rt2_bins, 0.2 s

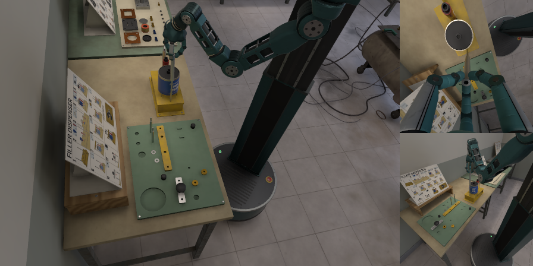R 196 -470 1130, 2 0 -100, 17 99 1, 10, tips 0 -12 151, 11 6 152, -13 8 152. Base. Camera 1084 73 1974, -56 -22 -80, -51 85 13

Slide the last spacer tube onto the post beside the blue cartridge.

0 127 130 107 128 128 128 231 128 128 128 128 128 128 128 128 128 128 128 128
